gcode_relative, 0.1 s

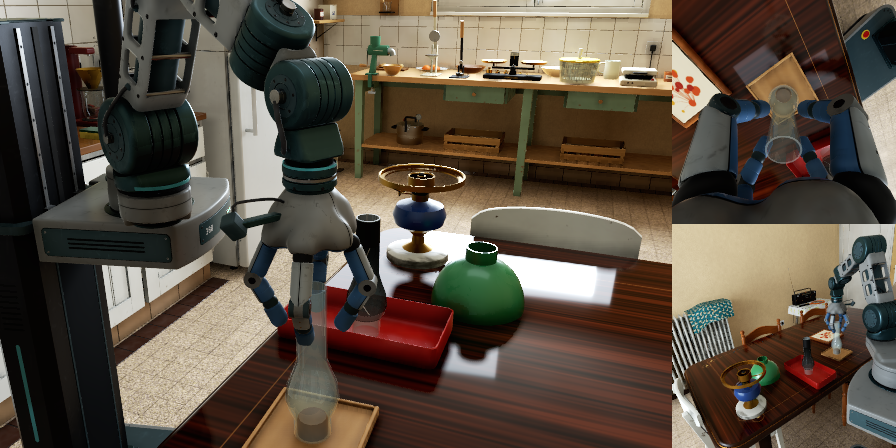R 421 -365 177, 0 0 -100, 0 100 0, 56, tips 0 -38 157, 38 0 157, 0 38 157, -37 0 157. Base. Camera 532 -989 526, -12 93 -35, 99 13 0

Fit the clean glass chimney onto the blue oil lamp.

G91 G1 X-0.4 Y0.7 Z-6.8 A0.0 B0.0 C0.0 S56.9
